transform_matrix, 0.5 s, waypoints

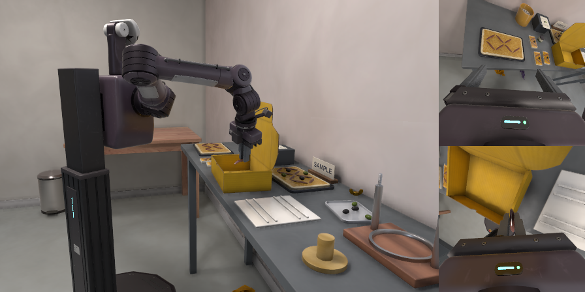R 198 -517 136, 31 24 -92, -16 -94 -30, 10. L 469 226 233, 42 -66 -62, -65 -70 31, 110. Base. Camera -643 -1140 394, 74 64 -21, 66 -75 1
right matrix: 0.937 -0.161 0.309 0.198 -0.241 -0.939 0.243 -0.517 0.251 -0.303 -0.919 0.136; gripper: 0.010
left matrix: 0.635 -0.650 0.419 0.469 -0.275 -0.696 -0.663 0.226 0.722 0.306 -0.620 0.233; gripper: 0.110
base: 0.000 0.000 0.000

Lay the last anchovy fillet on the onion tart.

right matrix: 0.955 0.190 0.228 0.233 0.091 -0.919 0.383 -0.415 0.282 -0.345 -0.895 0.133; gripper: 0.009
left matrix: 0.635 -0.650 0.418 0.469 -0.275 -0.696 -0.664 0.226 0.722 0.306 -0.620 0.233
